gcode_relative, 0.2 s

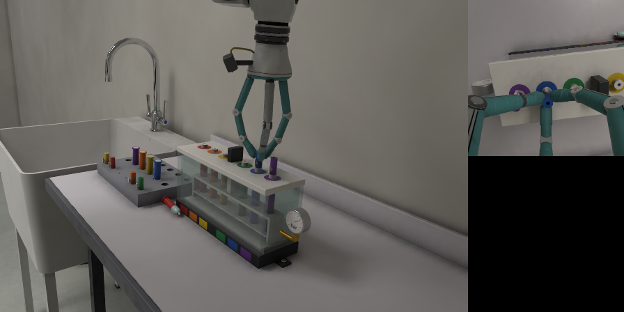R 495 -518 193, 2 4 -100, 78 63 4, 7, tips 0 -8 198, 10 6 198, -8 5 198. Base. Camera -109 -895 411, 77 56 -30, 60 -80 5

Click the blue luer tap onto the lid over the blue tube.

G91 G1 X-0.3 Y-0.1 Z-4.1 A-0.5 B0.5 C0.5 S2.7
